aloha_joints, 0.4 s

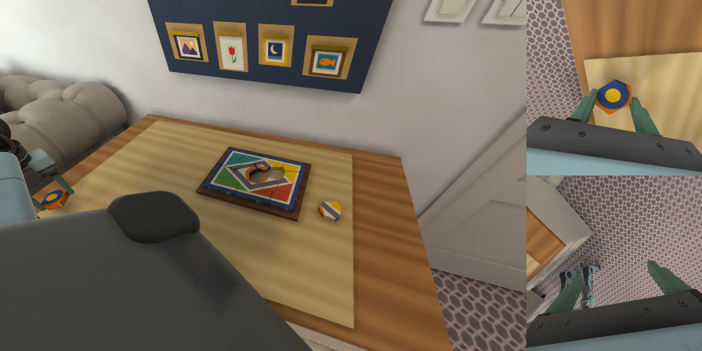R joints 39 122 12 108 126 -96 21, 376 -446 333, 0 0 -100, 0 -100 0, 110. L joints 103 140 -98 106 -81 66 62, 62 686 56, 1 1 -100, 99 16 1, 56. Torso joints 334. Base. Head 43 46. Camera 197 55 476, 51 48 -71, 68 -73 0
[1.797, 2.443, -1.708, 1.844, -1.409, 1.160, 1.082, 0.51, 0.677, 2.124, 0.201, 1.877, 2.197, -1.684, 0.367, 1.00, 0.334, 0.000, 0.000, 0.000, 0.749, 0.796]

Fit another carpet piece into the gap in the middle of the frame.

[1.756, 2.347, -1.600, 2.068, -1.481, 1.180, 1.240, 0.48, 0.676, 2.123, 0.200, 1.879, 2.196, -1.682, 0.368, 1.00, 0.335, 0.000, 0.000, 0.000, 0.749, 0.796]
